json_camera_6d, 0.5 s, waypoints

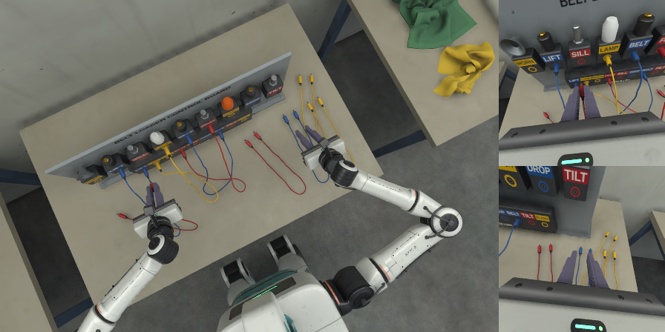R 187 -118 1152, -32 -54 78, 89 -45 6, 25. L -303 73 1050, -32 -54 78, 89 -45 6, 12. Base. Camera 1284, 0 -12 -99
{"right": {"position": [0.187, -0.118, 1.152], "rotation": [-0.321, -0.709, -0.628, 0.890, -0.453, 0.055], "gripper": 0.025}, "left": {"position": [-0.303, 0.073, 1.050], "rotation": [-0.314, -0.713, -0.627, 0.892, -0.447, 0.061], "gripper": 0.012}, "base": [0.000, 0.000, 0.000]}

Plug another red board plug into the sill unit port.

{"right": {"position": [0.186, -0.118, 1.152], "rotation": [-0.322, -0.708, -0.628, 0.890, -0.453, 0.056], "gripper": 0.025}, "left": {"position": [-0.325, 0.013, 1.061], "rotation": [-0.317, -0.709, -0.630, 0.893, -0.448, 0.055], "gripper": 0.000}, "base": [0.000, 0.000, 0.000]}
